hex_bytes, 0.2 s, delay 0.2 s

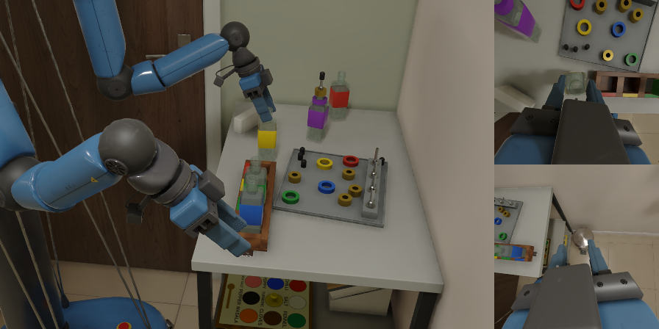R -4 534 627, 66 74 8, 12 0 -99, 42. L 71 660 1285, 41 91 -10, -23 0 -97, 42. Base. Camera 807, 1 54 84, 100 -2 0

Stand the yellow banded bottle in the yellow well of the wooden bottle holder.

8008008008008008008D7800800800800800800E25800800800
